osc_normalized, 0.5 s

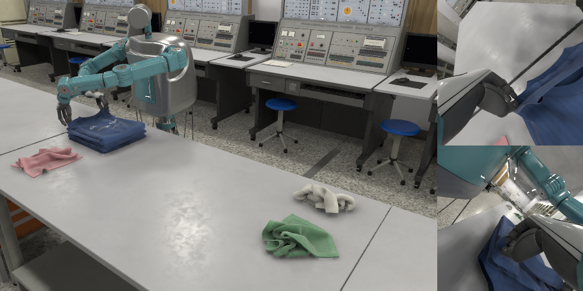R 361 -76 891, -5 43 -90, -11 89 44, 7, tips 15 36 124, 22 57 125, 5 59 124. L 592 -41 890, -4 20 -98, -15 97 20, 8, tips 15 -37 123, 22 -58 125, 4 -62 125. Base. Camera 1316 1790 1598, -64 -64 -42, -71 71 0

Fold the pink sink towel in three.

[0.007, -0.044, 0.005, -0.104, -0.013, -0.004, 0.23, 0.001, -0.004, -0.003, -0.003, 0.023, -0.002, -0.007, 0.024, -0.003, 0.011, -0.043, 0.000, -0.061, -0.022, 0.014, 0.24, 0.000, 0.009, -0.002, 0.001, -0.011, -0.008, 0.000, 0.002, -0.002, 0.000, 0.000, 0.000]
